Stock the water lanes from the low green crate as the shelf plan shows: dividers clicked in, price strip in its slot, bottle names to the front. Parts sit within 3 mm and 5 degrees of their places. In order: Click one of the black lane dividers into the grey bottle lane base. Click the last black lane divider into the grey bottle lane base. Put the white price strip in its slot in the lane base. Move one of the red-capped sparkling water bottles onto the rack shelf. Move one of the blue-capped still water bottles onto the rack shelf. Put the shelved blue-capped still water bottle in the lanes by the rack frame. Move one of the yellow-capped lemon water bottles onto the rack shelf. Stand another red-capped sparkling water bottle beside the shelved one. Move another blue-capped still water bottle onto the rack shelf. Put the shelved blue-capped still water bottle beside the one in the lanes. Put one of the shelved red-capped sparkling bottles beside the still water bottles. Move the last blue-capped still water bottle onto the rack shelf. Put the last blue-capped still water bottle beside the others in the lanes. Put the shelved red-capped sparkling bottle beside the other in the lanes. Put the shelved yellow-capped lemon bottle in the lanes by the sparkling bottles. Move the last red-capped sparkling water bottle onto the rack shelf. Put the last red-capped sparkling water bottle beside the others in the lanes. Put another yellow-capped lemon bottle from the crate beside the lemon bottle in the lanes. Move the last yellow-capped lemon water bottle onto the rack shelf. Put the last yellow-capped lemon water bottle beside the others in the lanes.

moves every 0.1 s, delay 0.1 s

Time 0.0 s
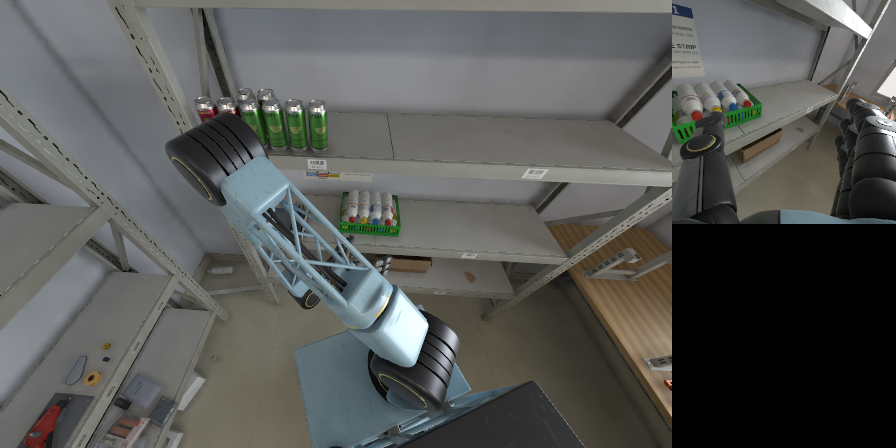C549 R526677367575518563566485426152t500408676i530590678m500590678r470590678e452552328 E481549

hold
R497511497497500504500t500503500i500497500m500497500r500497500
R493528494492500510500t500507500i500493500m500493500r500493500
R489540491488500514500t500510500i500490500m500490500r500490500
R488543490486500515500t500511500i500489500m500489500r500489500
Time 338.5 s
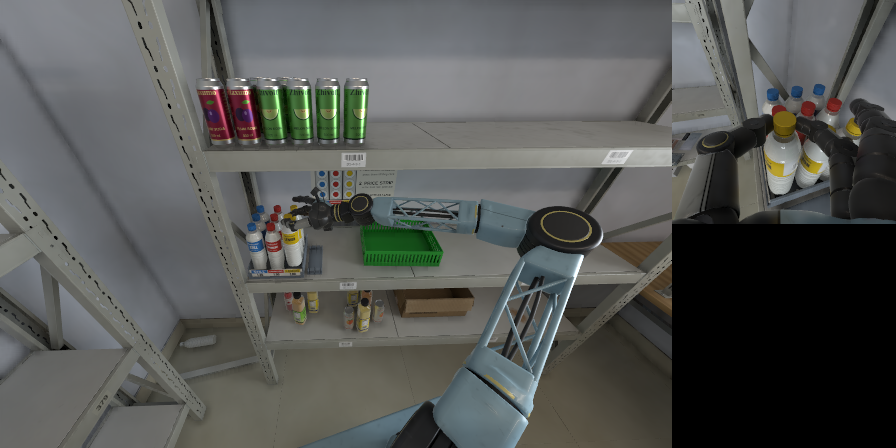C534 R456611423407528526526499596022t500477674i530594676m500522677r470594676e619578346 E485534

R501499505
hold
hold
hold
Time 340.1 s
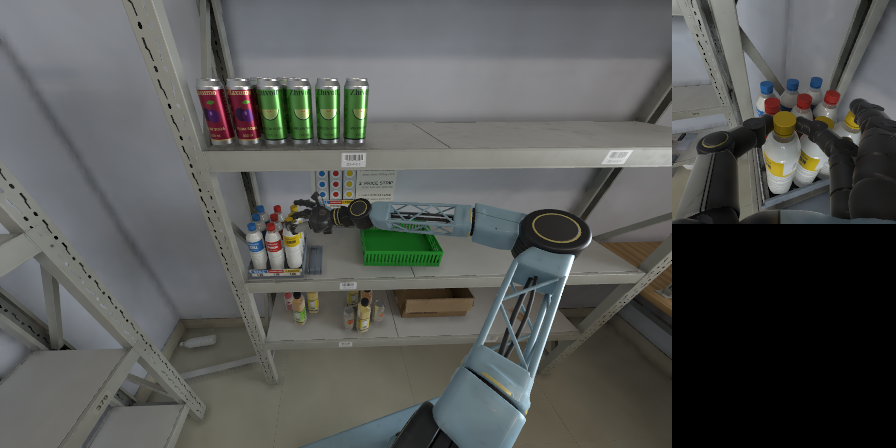C534 R456617425408528527528499596022t500477674i530594676m500522677r470594676e619582349 E485534

R500510501
R501507500
R501504500
hold
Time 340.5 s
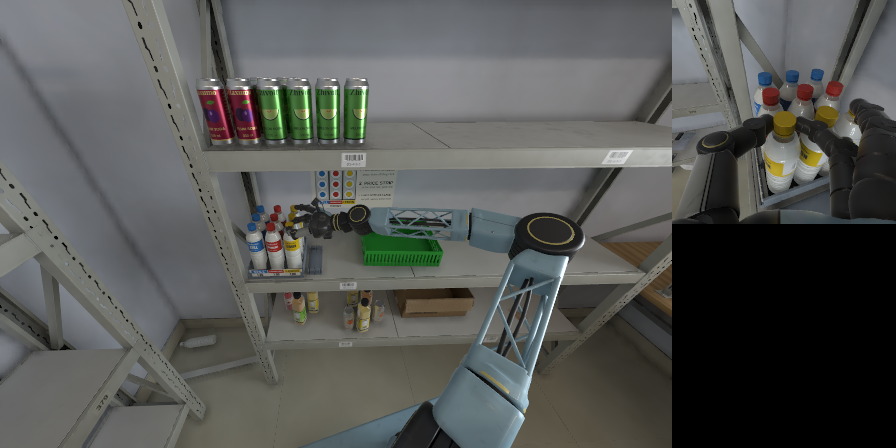C534 R456622426408527528528499596022t500477674i530594676m500522677r470594676e619585351 E485534

hold
R500501499
R499502498t500521492m500466485
Rt500507498m500488496
Rt500499500m500500501
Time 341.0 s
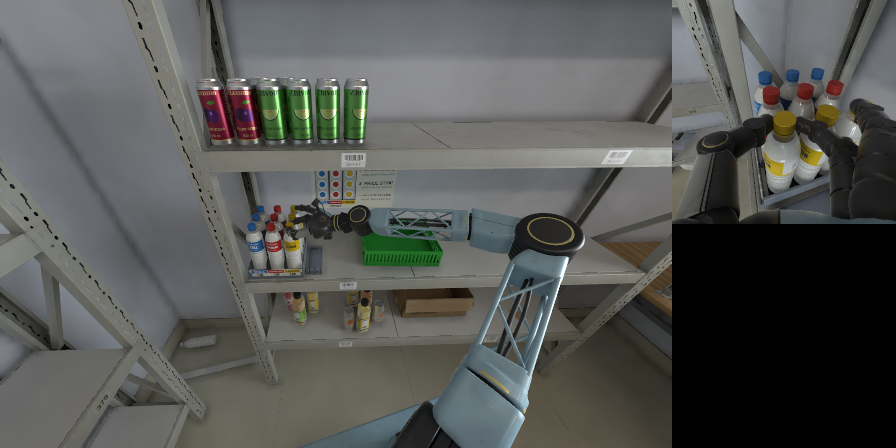C534 R456622426408527528529499596023t500477674i530594676m500522677r470594676e619585351 E485534

Rm500501500
hold
Rt500500499m500500499
Rt500498500m500502500
Rt500497500m500503500
Rt500497500
Rm500501500
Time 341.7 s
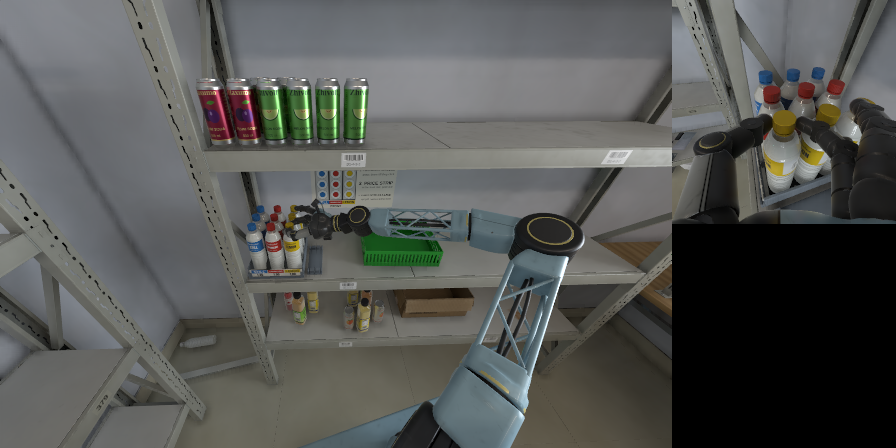C534 R456623426408528528528499596029t500473675i530594676m500525677r470594676e619585351 E485534

Rt500498500i500511494m500501500r500511494
Rt500498501i500520489r500520489
Rt500498501m500502501
Rt500498501i500515490r500515490
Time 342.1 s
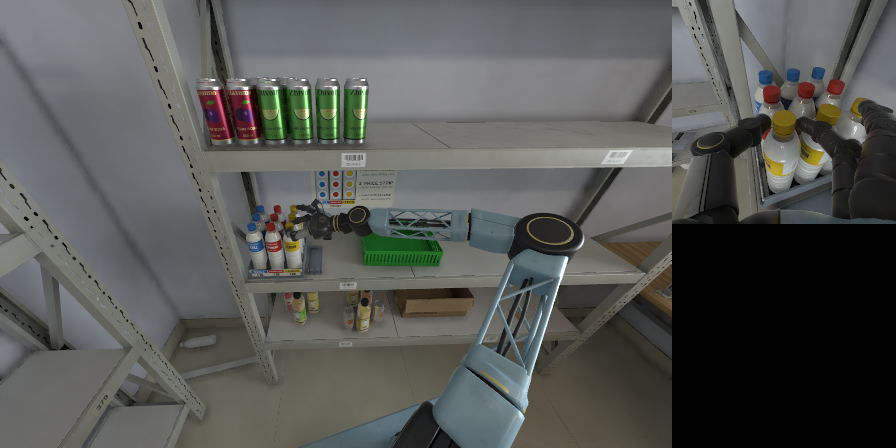C534 R456623426408528528528499596034t500470675i530607670m500528677r470607670e619585351 E485534

Ri500512491r500512491
Ri500510492r500510492
R501500500
R502500500t500501500i500504497m500498500r500504497
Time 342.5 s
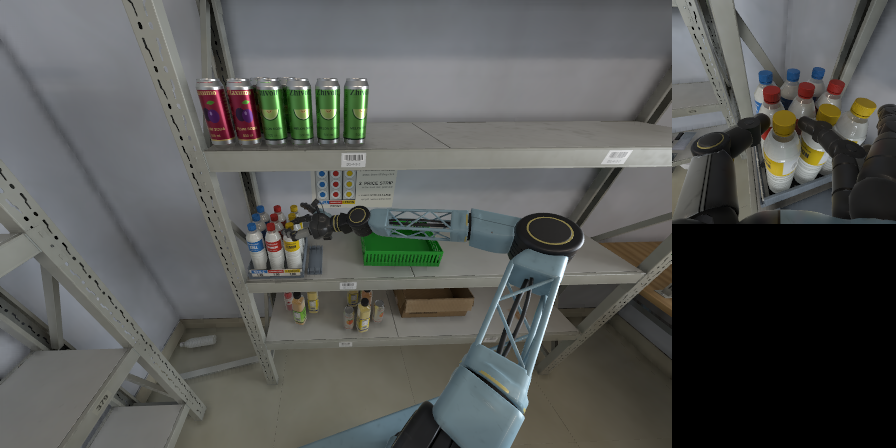C534 R456623426408528528528499596037t500469676i530622659m500529678r470622659e619585351 E485534

Rt500505500m500494500
Rt500508500m500491500
Rt500511500m500489500
Rt500503499i500499501m500494498r500499501
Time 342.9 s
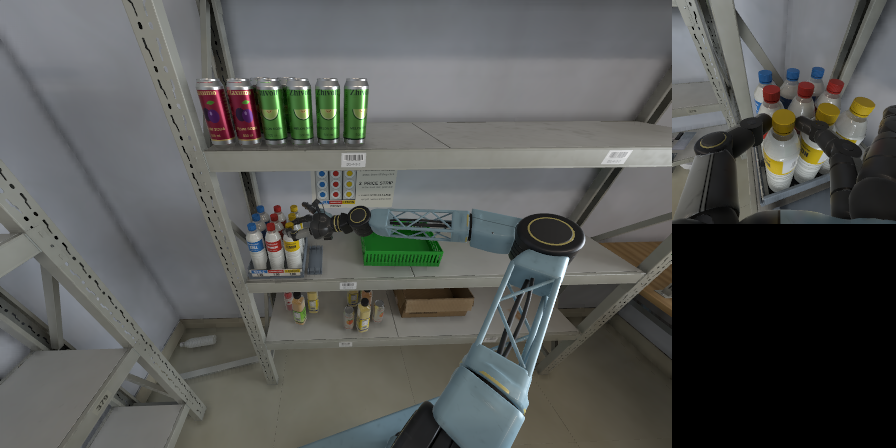C534 R456623426408528528528499596027t500473676i530625657m500524678r470625657e619585351 E485534

Rt500513495i500496504m500479491r500496503
Rt500523489i500493506m500463480r500493506
Rt500529486i500492506m500457475r500493506
R501499500i500490508m500458477r500492506
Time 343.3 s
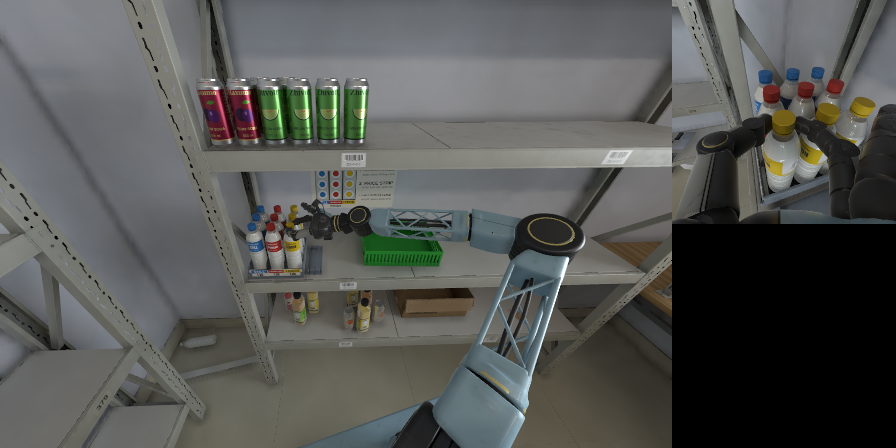C534 R456623426408528528528499596023t500475675i530622660m500521677r470621660e619585351 E485534

R501496500t500529487i500493505m500457477r500492506
R500493500i500496503r500492506
R499493500m500457476r500492505
R500495500i500497502r500492505
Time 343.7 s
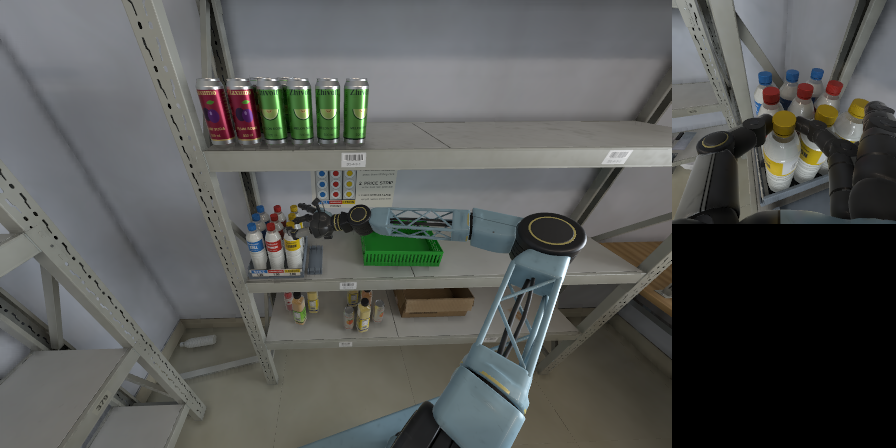C534 R456622426408528528528499596021t500476675i530610669m500521677r470612667e619584350 E485534

Ri500498501r500493504
Rr500493504
R500498501i500499500r500494503
R500500501i500497502r500495503
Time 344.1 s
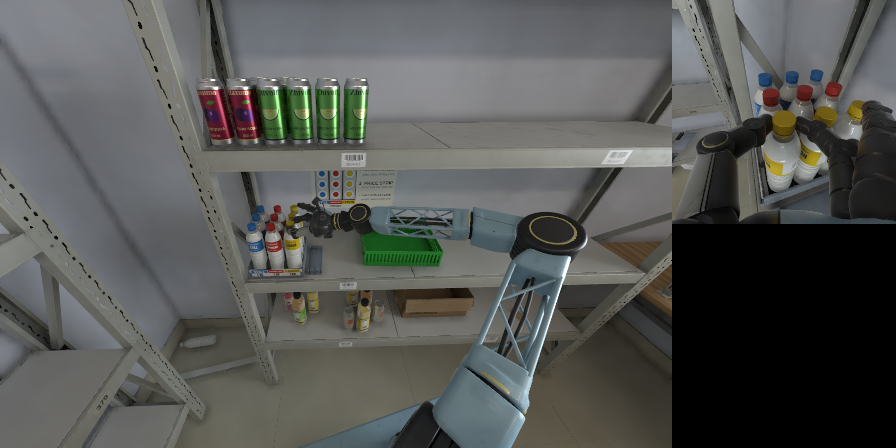C534 R456621426408528528528499596021t500476675i530607671m500521677r470602673e619583350 E485534

R500503500i500495503r500496502
R500505500
R500503500
R500501500
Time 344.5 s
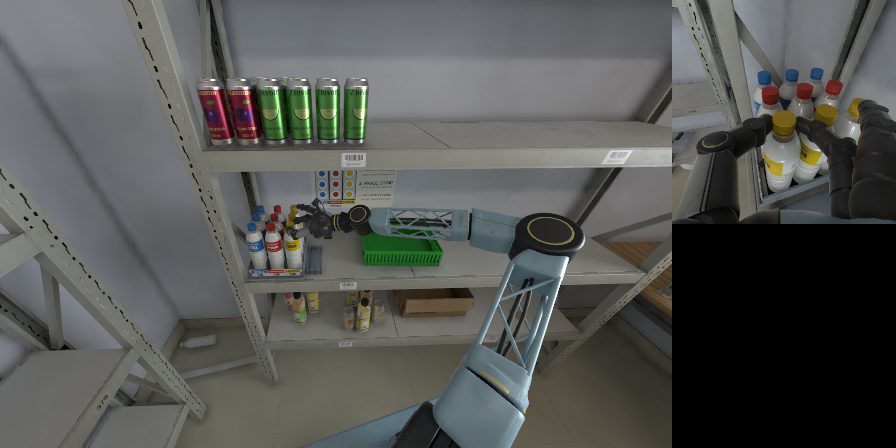C534 R456622426408528528528499596021t500476675i530603673m500521677r470598675e619584351 E485534

Ri500499500r500498500
hold
Ri500498501r500498501
R499499500i500497502
R498500501t500522491i500497501m500466484
Rt500508498i500499500m500488496r500499500
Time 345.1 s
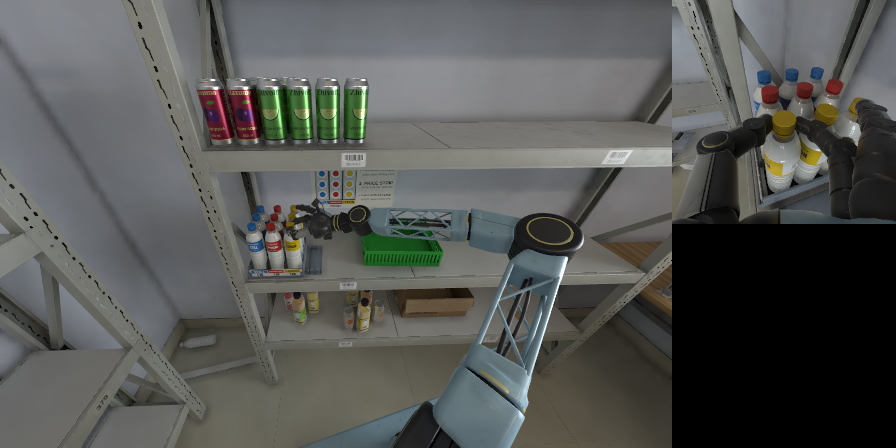C534 R456623426408528528528499596021t500476675i530600675m500521677r470595676e619585351 E485534

Rt500499500i500502499m500500501r500500499
Rm500501500
Ri500502499
Rt500500499m500500499
Rt500498499m500502499
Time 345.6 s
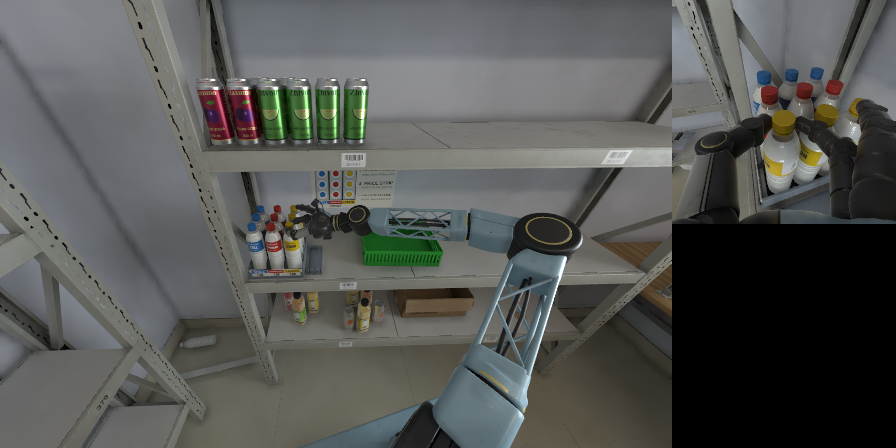C534 R456623426408528528528499596027t500473675i530601674m500524677r470595675e619585351 E485534

Rt500496499m500504499
Rm500504500
Rt500497500m500502500
Rt500499501i500510494m500502501r500511495
Rt500499501i500516490m500502501r500519489
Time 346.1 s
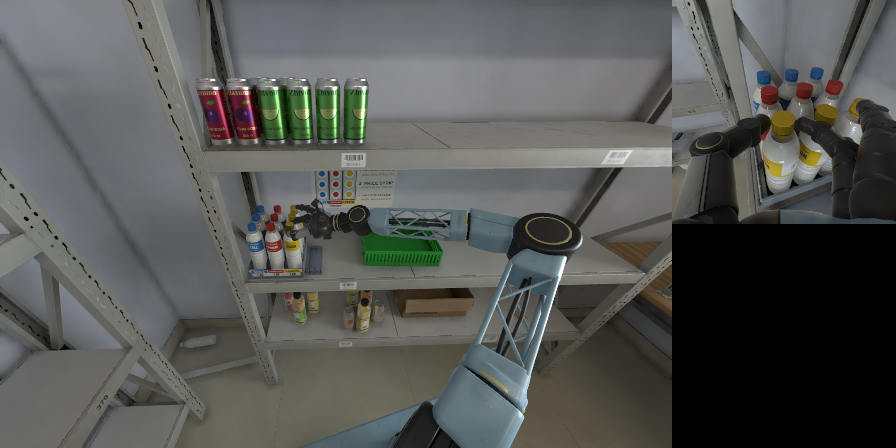C534 R456623427408528528528499596034t500470674i530601674m500527677r470595675e619585351 E485534

Ri500516489
Rt500499501i500514490r500518488
Ri500509492m500501500r500513491
R500497499i500507494r500510493
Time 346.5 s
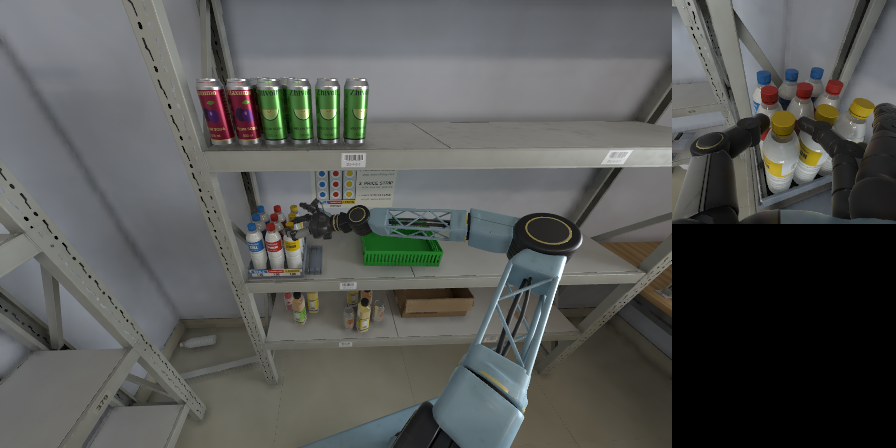C534 R456623427408528528528499596037t500469675i530619661m500529678r470617663e619585351 E485534

R503483499
R508468497r500502498
R518464493
R526470487t500498500m500502500
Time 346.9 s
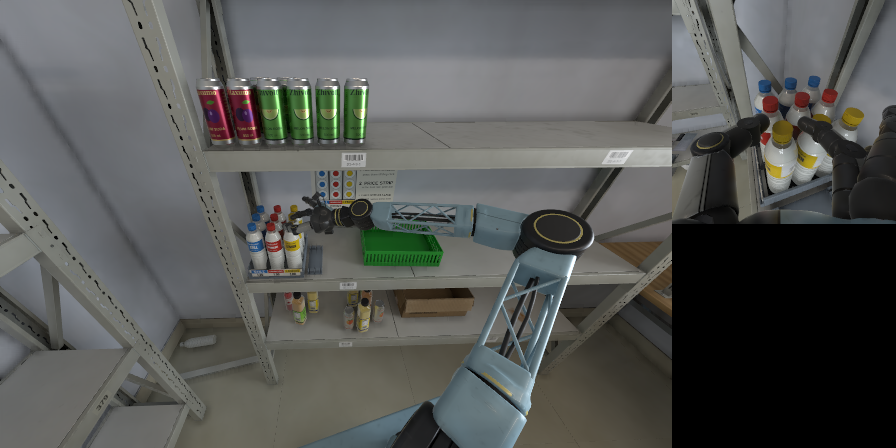C534 R458614426408528528529499596038t500468676i530624657m500529678r470623658e619581348 E485534

R536482481t500495500m500506500r500503497e530501467
R542492476t500491500m500509500e535510464
R546497475t500490500m500510500e537514461
R545498474r500504496e535514459
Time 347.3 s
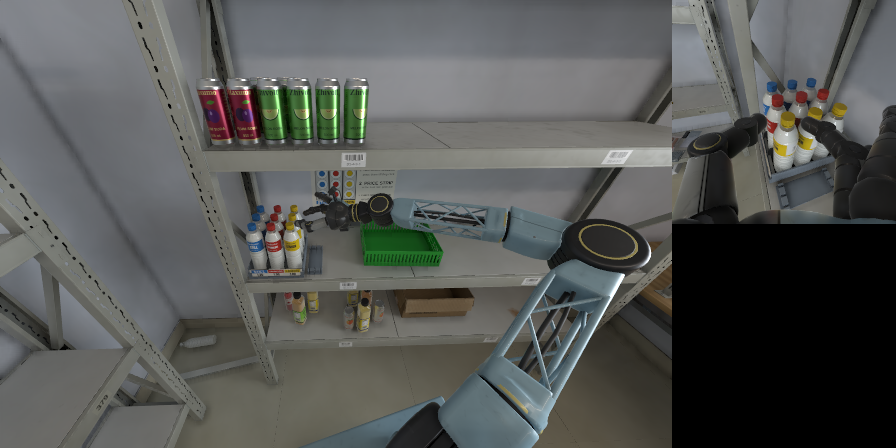C534 R471608419408528528529499596046t500465676i530624657m500534678r470622660e630578335 E485534

R545498474500499501500e534516457
R542499476e530515458
R527499484e519511473
R510500494r500503497e507506491
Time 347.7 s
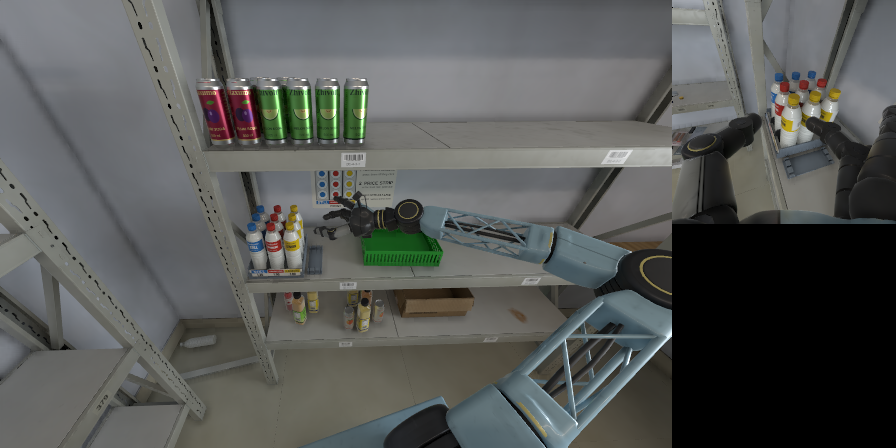C534 R490607407408527529529498596060t500458676i530624657m500541678r470622660e643583317 E485534

Re501503501
hold
hold
hold
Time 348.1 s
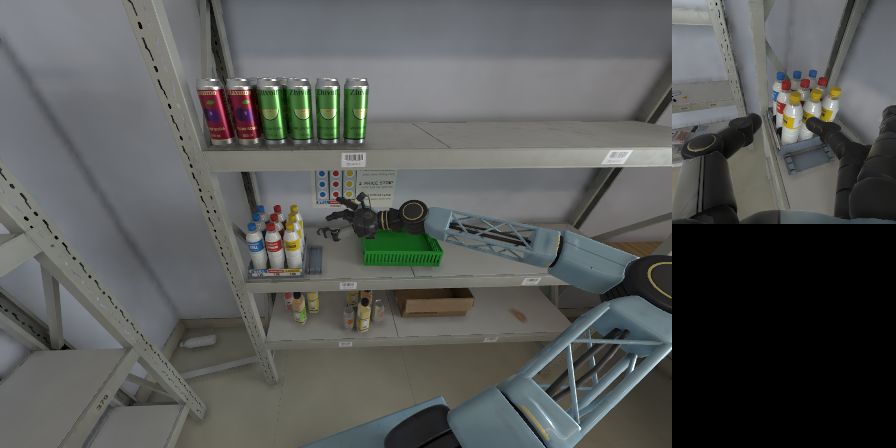C534 R491607407408527528529499596060t500457676i530624657m500541678r470621660e645585314 E485534

Rr500503497
hold
hold
Rr500503497
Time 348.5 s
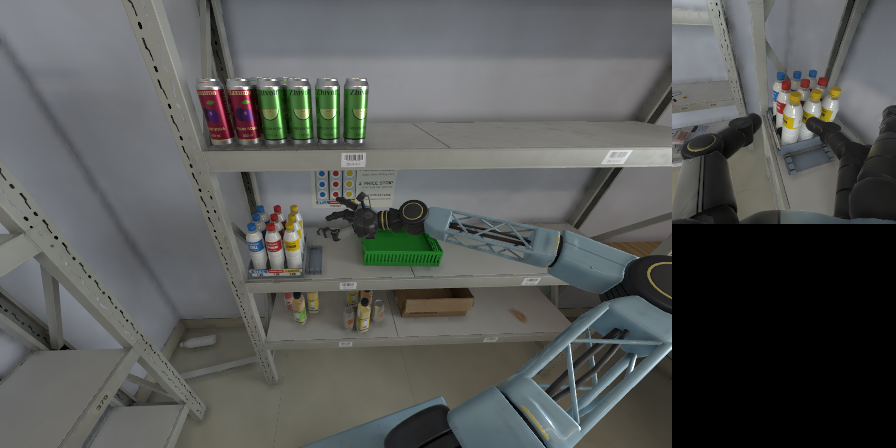C534 R491607407408527528528499596060t500457676i530624657m500541678r470620661e645585314 E485534

hold
hold
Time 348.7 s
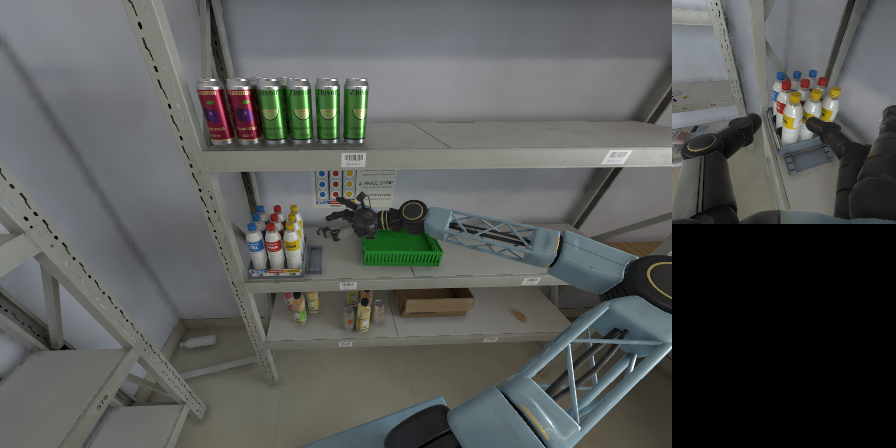C534 R491607407408527528528499596060t500457676i530624657m500541678r470620661e645585314 E485534

Rr500503497
hold
Rr500503497
Rr500503497
Rr500503497
hold
Rr500505496
hold
hold
Rr500505496
Rr500505496
hold
hold
Rr500502498
done
